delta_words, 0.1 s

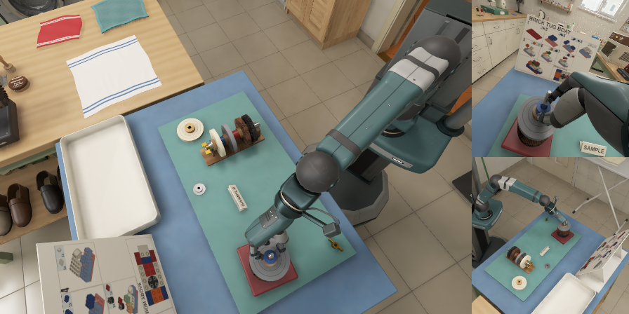R 44 621 71, 10 92 -39, -97 0 -24, 15, tips 17 23 125, 15 61 125, 7 45 63. Base. Camera 1647, -4 89 46, 100 4 0

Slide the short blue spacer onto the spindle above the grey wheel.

R left 19 up 19 away 36 tipaway 1 cw 2 tipleft 1 open 3t498498500i500504500m500499501 B500500500
